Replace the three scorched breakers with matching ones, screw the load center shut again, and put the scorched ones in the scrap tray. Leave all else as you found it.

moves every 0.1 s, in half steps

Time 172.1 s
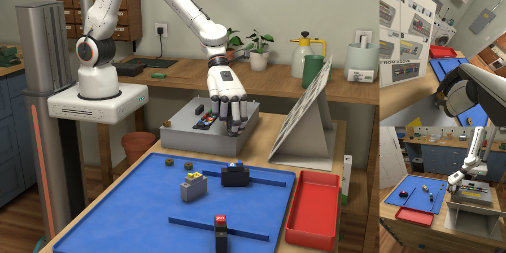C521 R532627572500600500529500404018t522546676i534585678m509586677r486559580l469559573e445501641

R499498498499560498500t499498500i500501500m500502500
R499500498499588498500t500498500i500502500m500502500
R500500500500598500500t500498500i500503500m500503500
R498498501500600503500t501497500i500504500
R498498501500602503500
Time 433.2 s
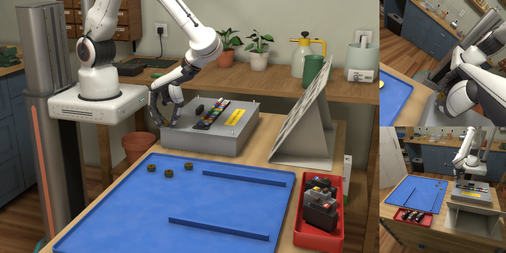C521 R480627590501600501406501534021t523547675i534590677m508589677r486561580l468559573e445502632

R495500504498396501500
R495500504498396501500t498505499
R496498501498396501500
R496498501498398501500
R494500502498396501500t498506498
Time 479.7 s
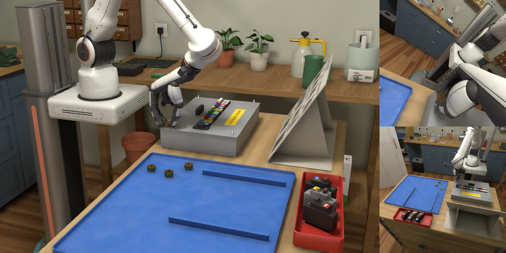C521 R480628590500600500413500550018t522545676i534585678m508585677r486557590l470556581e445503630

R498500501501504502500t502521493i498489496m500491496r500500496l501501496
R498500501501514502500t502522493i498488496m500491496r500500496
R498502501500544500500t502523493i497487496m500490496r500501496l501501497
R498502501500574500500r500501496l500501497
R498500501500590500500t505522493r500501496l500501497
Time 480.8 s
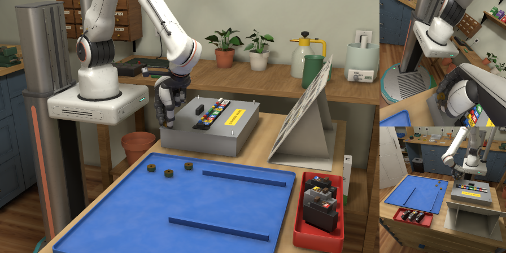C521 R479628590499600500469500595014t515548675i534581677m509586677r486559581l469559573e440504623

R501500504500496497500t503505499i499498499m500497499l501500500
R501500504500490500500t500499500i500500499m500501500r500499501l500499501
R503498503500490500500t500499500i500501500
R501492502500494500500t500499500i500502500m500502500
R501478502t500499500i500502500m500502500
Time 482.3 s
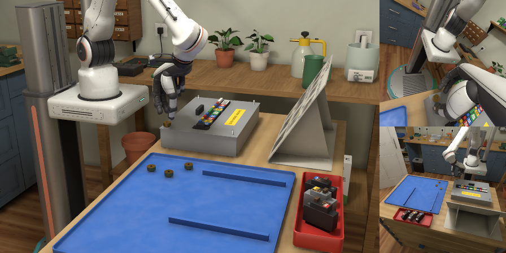C521 R480617588500600500450500587040t521536677i534597678m509597678r486557592l469557582e439502627

R520490452500418500500
R522498448500410503500
R522500445498408501500l501499501
R522500445498406501500
R520500446498406501500
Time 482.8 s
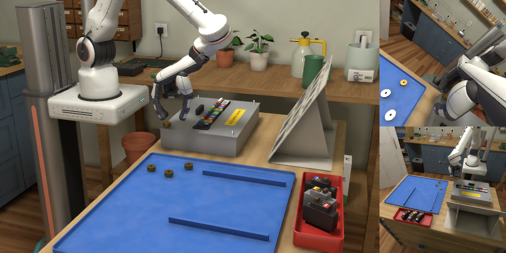C521 R486616574500600501403500522040t521535677i534597678m509597678r486557593l470555584e447505628

R520500446497408500500
R522498445497408500500
R520496446497408500500
R520498446496406498500
R520498446497406497500
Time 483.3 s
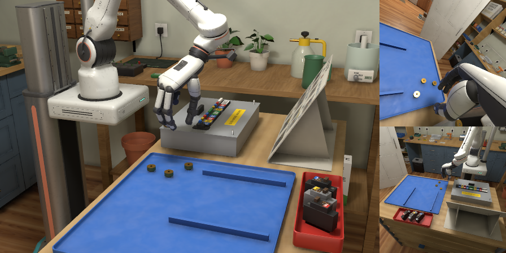C521 R492616559499600501420500440040t521535677i534597678m509597678r486557594l470555584e443501634

R522498448497408497500
R522500448497408497500
R518514453497416497500
R515532459497428497500
R509558477497456497500
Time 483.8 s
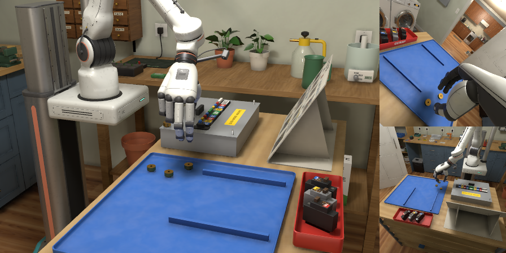C521 R497619546499600502482501402040t521535677i534597678m509597678r486557594l470555584e434497635

R504572492497480497500
R498566501
R498546501
R498524501
hold
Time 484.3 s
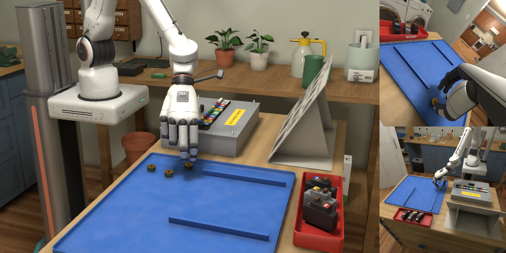C521 R498634544499600501496501400040t521535677i534597678m509597678r486557594l470555584e439501630

hold
hold
hold
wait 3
R497498503
hold
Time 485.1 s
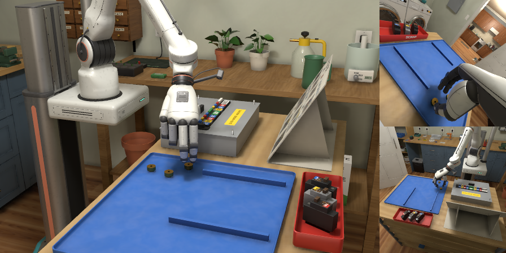C521 R498635544500600501496501400040t521536677i534597678m509597678r486557594l470555584e439501630

hold
hold
R498516507499500498500
R497532513t500503500i500497500m500498500
R497540513t500504499i500497499m500499500
R496538508t501512498i499493499m500495499r500500497l500501497
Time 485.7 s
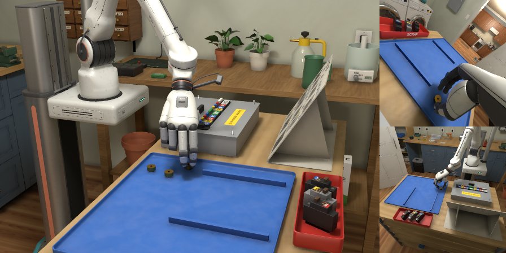C521 R498639545500600500496500400038t521537677i534595678m509596678r486557594l470555584e441502628

R498530504t500502500i500498500m500499500r499500500l501500500
R498520501t501508498i499496499m500496499r500500498l500500498
R498508501t499495501i500503500m500501501r500500502l500500502
Rl500500501
Rt499493502i501504501
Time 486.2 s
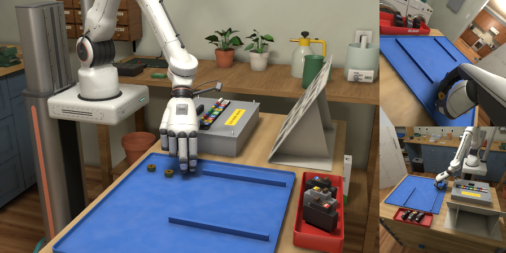C521 R498645546500600500496500400028t522543676i533592677m509593678r486557593l470556584e443503626

R498504501t499493501i501503501
Rt500498501i501500501m500498500
R497502503t500501500m500498500
Rt501508499i499497500m500496499r500500497l500500498
Rt501514497i499494498m500494498r500500496l501501496
R498502501t501514497i499493498m500493498r500500496
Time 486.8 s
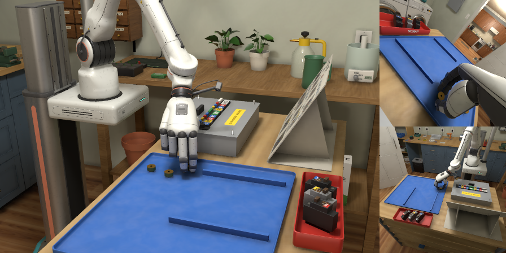C521 R497645546500600500496500400022t522547675i533591678m509590677r486557591l470556582e443503626

Ri499494498r500500496l501501496
Rt500508498m499495498r500500496l501501497
Rt500509497i499495499m499494498r500500496l501501497
Rr500501496l500501497
R498496501r500501496l500501497
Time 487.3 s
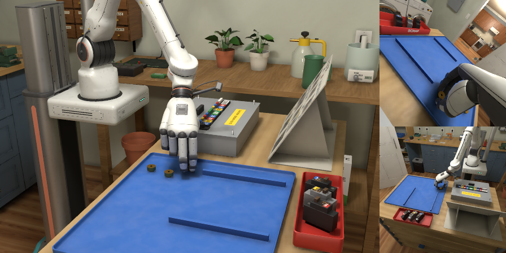C521 R497645546500600500496500400018t522549675i533589677m508589677r486557586l470558577e443504626

R500478503r500501496l500501497
R500456503
R498430501r499501497l500501497
R497414500
R498408501
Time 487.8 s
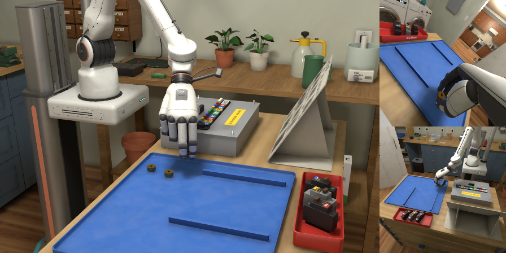C521 R497631546500600499496500400018t522549675i533589677m508588677r486559580l469559573e437499633

R502412509500498500500r500502499
R520430533500490500500
R537456563501480502500
R551480583501472502500
R556492592501468502500
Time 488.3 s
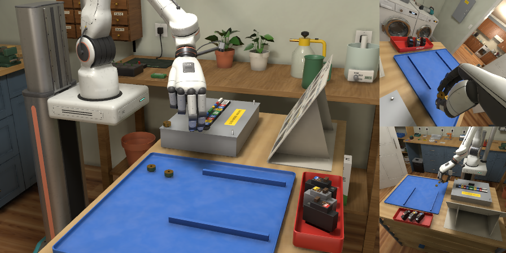C521 R505616557500600499509499400018t522549675i533589677m508588677r486560580l469559572e429494643

R557500596503466500500
R558500597502468499500
R560500596502468499500
R558500595503466500500
R556502594504466499500
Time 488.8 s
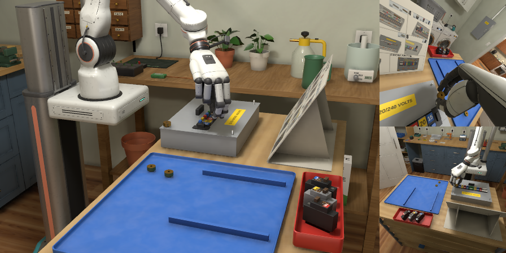C521 R519616581499600498536498407018t522549675i533589677m508588677r486560580l469559572e427493650

R557500596503468497500
R560500596503468497500t499509498r499501499
R560500596503466500500
R558500595503466500500
R558498595503468497500
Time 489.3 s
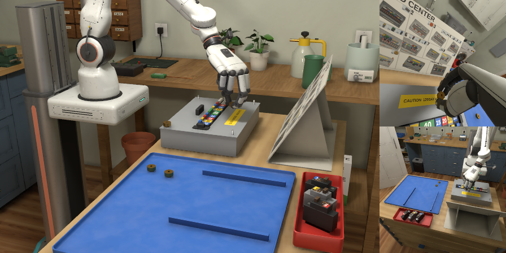C521 R537616609499600498564499424018t521549675i533589677m508588677r485561579l469559572e429493653

R558500595503468497500
R557500596504466499500t500510497m500493498
R560500596504466499500
R557500593502468499500
R556504591502468499500
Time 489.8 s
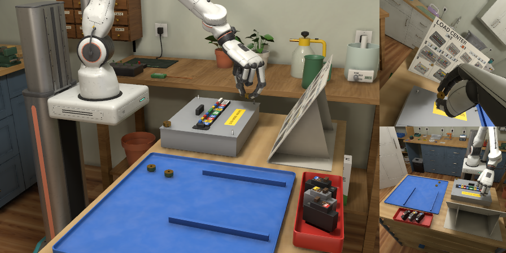C521 R553616635499600498584500446018t521549675i533589677m509588677r485561579l469559572e436495655

R551510583504470499500
R532524551503482497500
R514532522503492497500
R501524507
hold
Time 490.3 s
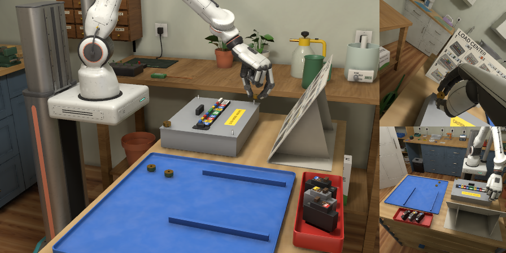C521 R561622648499600499591500459018t521549675i533588677m509588677r485561579l469559572e444498657

hold
hold
hold
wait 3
R497498497
hold
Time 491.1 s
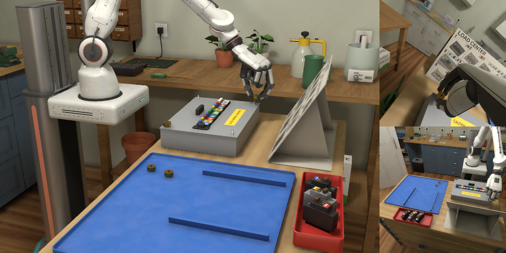C521 R561622647500600500591500459018t521549675i533588677m509588677r485561579l469559572e444498657

hold
hold
R497498500
Rt501511497m500493497
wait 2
R490498506
R482500513
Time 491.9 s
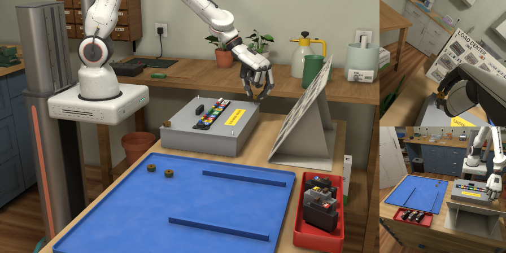C521 R560622648500600500591500459018t522549675i533589677m509588677r485561579l469559572e443498657

R486502509
R496504501
R499506496
R500504494
R500504494
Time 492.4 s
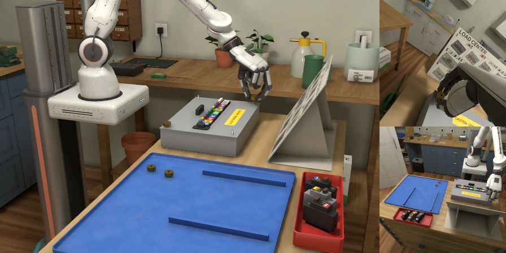C521 R559624649500600500591500459018t522549675i533589677m509588677r485561579l469559572e443498657

R499504496
hold
R497502500
hold
hold
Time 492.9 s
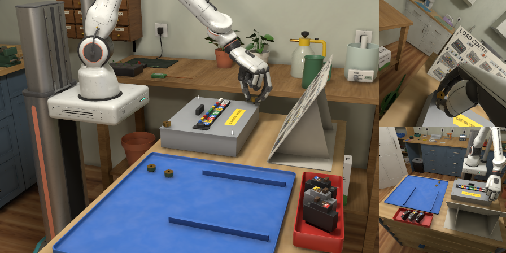C521 R559625648500600500591500459018t522549675i533589677m509588677r485561579l469559572e444498657

hold
R497502500
R497504500
R497506500
R497504500
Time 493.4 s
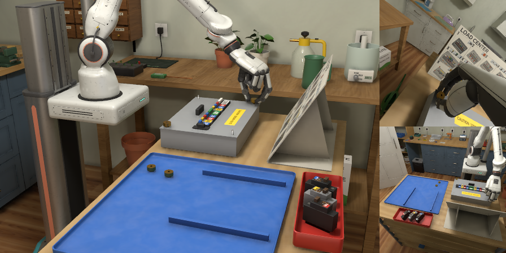C521 R559626649500600500591500459018t522549676i533589677m509588677r485561579l469559572e445498657

R497504500
hold
hold
R496502498500504500500t500511497i500497500
R497502497500514500500
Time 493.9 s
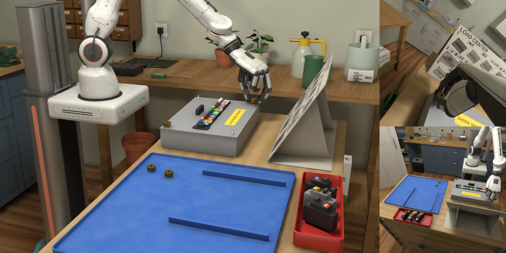C521 R559626649500600500591500458018t522549676i533589677m509588677r485561579l469559572e445498657

R499502498500540500500
R499502498500566500500t500510497
R500502500497582500500i500498499
R500500500497592500500m500494498
R500500497498598501500
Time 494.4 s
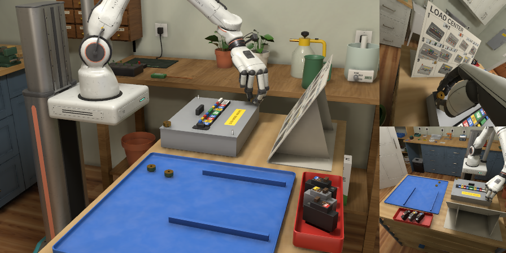C521 R559626649501600500542499409018t522548676i534588677m509588677r485561579l469559572e453503663

R500500497498600501500
R500500497498600501500
R500500497500600503500
R500500497501602502500i500499500
R500500494501600502500
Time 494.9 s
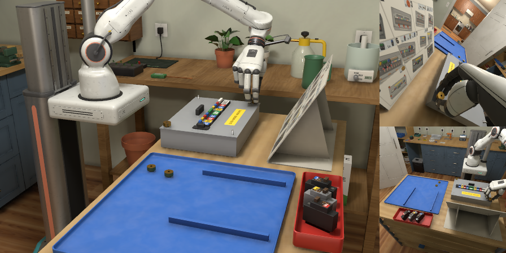C521 R560626649501600499460500408019t521548676i534588677m509588677r485561579l469559572e474519667

R499500496501602502500
R499500496501602502500t502511497
R499500496501600502500
R498502494503596500500t502509498m499495498
R496500495503562500500t501503499m500498499
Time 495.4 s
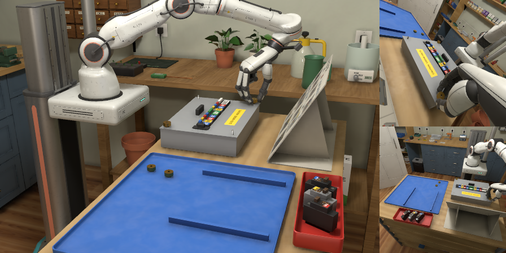C521 R560627648500600499402500478018t521548676i534587677m509588677r485561579l469559572e490540659

R495500497503524500500t500499500i500501500m500501500
Rt500499500i500502500
Rt500499500i500503500m500502500
Rt500499500i500502500m500502500
hold
hold
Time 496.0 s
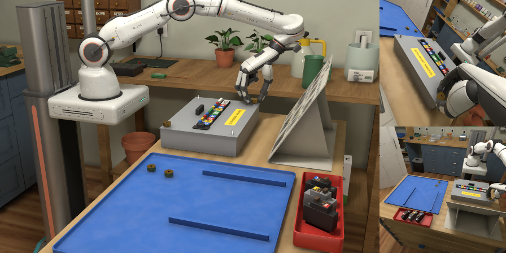C521 R560627648500600500401500488024t520545676i534590677m509590677r485561579l469559572e491542657

hold
Rr501500500l499500500
R496498498500494500500t501500499
R494498500500460500500
R496498498500422500500
R494496500499404498500
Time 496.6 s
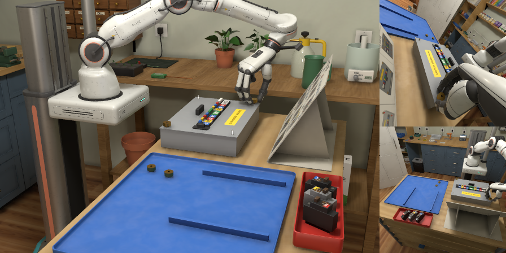C521 R560627648500600500408500460025t521544675i534590677m509590677r487561579l468559572e488536661

R496496498499402498500r499500500l501500500
R497496500500402500500
R497496500498402501500t499502500
R494496500497402500500
R494496500499402498500
